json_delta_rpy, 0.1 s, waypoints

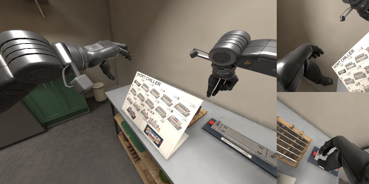R 570 -329 246, 0 0 -100, 56 -83 -1, 14, tips 15 32 124, 23 61 126, 6 62 126, -10 40 66, -22 40 59. L 556 72 372, 70 -25 -67, -43 60 -67, 84, tips 15 3 124, 21 -96 126, 4 -96 125, -13 -97 122, -28 -97 106. Base. Head 1 18. Camera 208 1 476, 85 1 -53, 1 -100 0

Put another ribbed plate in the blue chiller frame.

{"right": {"position": {"x": 130.3, "y": -28.6, "z": -80.0}, "rotation": {"roll": -0.1, "pitch": -0.2, "yaw": 0.0}, "thumb": {"thumb_x": 0.0, "thumb_y": 0.1, "thumb_z": 0.0}, "ring": {"ring_x": 0.0, "ring_y": 0.0, "ring_z": 0.1}, "little": {"little_x": 0.3, "little_y": -0.1, "little_z": -0.6}}, "left": {"position": {"x": 0.5, "y": -0.9, "z": -0.3}, "rotation": {"roll": 0.0, "pitch": -0.2, "yaw": -0.1}, "thumb": {"thumb_x": 0.0, "thumb_y": -0.2, "thumb_z": -0.1}, "index": {"index_x": 0.0, "index_y": -0.9, "index_z": -0.1}, "middle": {"middle_x": 0.1, "middle_y": 0.3, "middle_z": 0.0}, "ring": {"ring_x": 0.0, "ring_y": 0.7, "ring_z": 0.0}, "little": {"little_x": -0.1, "little_y": -0.5, "little_z": 0.1}}, "base": {"forward": 0.2, "left": 0.4, "turn_left": 0.1}}
